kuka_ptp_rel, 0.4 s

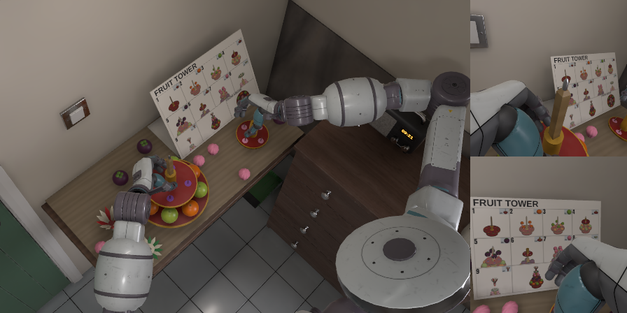R joints 119 68 -108 120 -132 54 -77, 712 -269 183, 18 40 -90, 90 -43 -1, 63, tips 21 16 153, 30 99 155, 6 100 155. L joints 73 46 -46 109 73 -60 48, 721 66 222, -15 -59 -79, -97 24 1, 50, tips 22 -23 153, 30 -93 155, 6 -93 154. Torso joints 490. Base. Camera 193 463 1577, 28 -39 -88, -70 -71 9

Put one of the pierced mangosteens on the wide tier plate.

R: PTP_REL {A1 4.97, A2 -7.77, A3 2.41, A4 4.11, A5 5.50, A6 12.35, A7 3.36}
R: GRIP(63.5)
L: PTP_REL {A1 0.00, A2 5.99, A3 0.32, A4 2.66, A5 -0.97, A6 -0.73, A7 1.69}
L: GRIP(50.6)
